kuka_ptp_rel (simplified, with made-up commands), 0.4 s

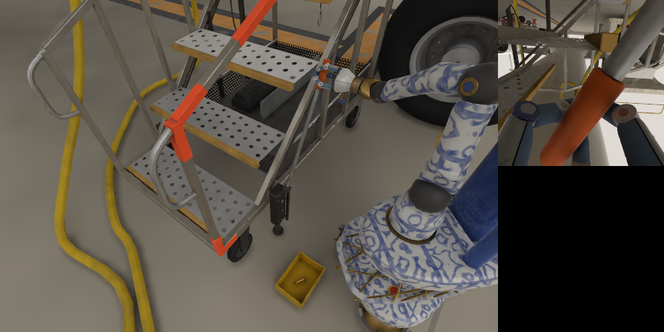R joints -42 -9 -120 126 -49 -47 -35, 288 -506 910, 71 -70 0, 63 64 44, 0, tips 0 -9 142, 5 2 144, -4 3 144. Torso joints 198. Camera 592 448 1483, 0 -67 -74, -99 9 -8

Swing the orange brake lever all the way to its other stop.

PTP_REL {A1 0.00, A2 0.42, A3 0.17, A4 0.19, A5 0.34, A6 -0.04, A7 0.07}
GRIP(27.8)
SET_thumb({thumb_x 0.0, thumb_y -2.5, thumb_z 2.1})
SET_index({index_x 4.6, index_y 1.3, index_z 3.4})
SET_middle({middle_x -5.0, middle_y 1.1, middle_z 3.6})
